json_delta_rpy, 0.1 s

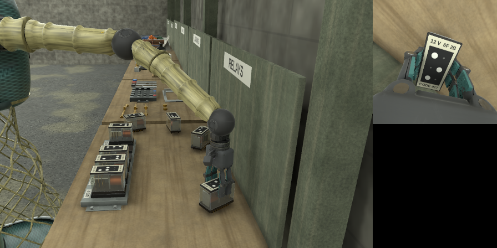R 629 -956 926, 0 -1 -100, -10 99 -1, 56. Base. Camera 57 -1673 1481, 49 80 -34, 85 -52 1

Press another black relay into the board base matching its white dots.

{"arm": {"position": {"x": 0.0, "y": 0.5, "z": 0.2}, "grip": 0.40}}
